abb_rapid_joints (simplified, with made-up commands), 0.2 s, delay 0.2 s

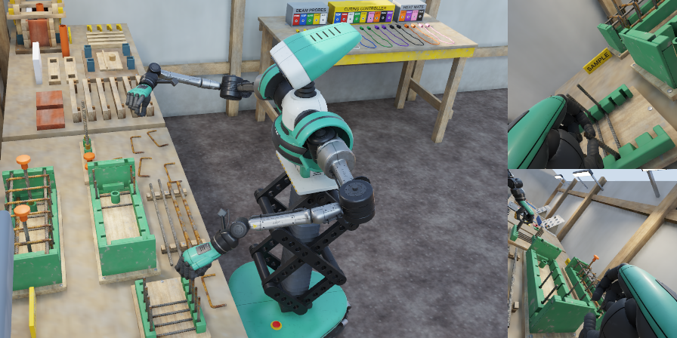R joints 48 54 -23 72 122 -72 -67, 577 -301 240, 26 51 -82, 37 73 57, 9, tips 18 30 106, 18 64 108, 6 43 74, -10 40 66, -21 39 60. L joints 74 93 -85 108 57 -31 38, 501 454 118, 18 2 -98, -98 -6 -18, 0, tips 17 -36 106, 19 -54 108, 7 -43 68, -10 -40 61, -20 -36 57. Torso joints 268. Base. Camera 696 1618 1284, -25 -80 -55, -97 25 7
T_ROB_R: MoveAbsJ [48.5,53.9,-22.5,72.5,121.8,-72.0,-67.5], v10, fine, tool0;
T_ROB_R: g_MoveTo 9.3;
T_ROB_R: Set_thumb [17.6,29.5,106.3];
T_ROB_R: Set_index [17.7,64.4,107.7];
T_ROB_R: Set_middle [6.4,43.3,74.1];
T_ROB_R: Set_ring [-9.7,40.2,66.3];
T_ROB_R: Set_little [-21.1,39.3,59.8];
T_ROB_L: MoveAbsJ [73.7,93.4,-84.9,108.2,56.9,-30.9,38.4], v10, fine, tool0;
T_ROB_L: g_MoveTo 0.0;
T_ROB_L: Set_thumb [17.2,-35.9,106.2];
T_ROB_L: Set_index [19.1,-53.7,108.0];
T_ROB_L: Set_middle [6.7,-43.1,68.4];
T_ROB_L: Set_ring [-10.0,-40.0,61.0];
T_ROB_L: Set_little [-19.7,-36.1,57.3];
Set_torso [267.8];
Set_base [0.0,0.0,0.0];

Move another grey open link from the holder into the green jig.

T_ROB_R: g_MoveTo 9.1;
T_ROB_R: Set_thumb [17.6,29.7,106.1];
T_ROB_R: Set_index [17.8,64.4,107.2];
T_ROB_R: Set_middle [6.3,43.2,74.1];
T_ROB_R: Set_ring [-9.7,40.2,66.4];
T_ROB_R: Set_little [-20.9,39.4,59.8];
T_ROB_L: MoveAbsJ [76.9,95.8,-78.6,110.6,66.2,-38.5,30.9], v200, fine, tool0;
T_ROB_L: Set_thumb [20.5,-57.5,91.6];
T_ROB_L: Set_index [23.4,-33.8,92.3];
T_ROB_L: Set_middle [6.7,-43.1,68.9];
T_ROB_L: Set_ring [-10.2,-40.2,61.0];
T_ROB_L: Set_little [-18.9,-36.1,57.6];
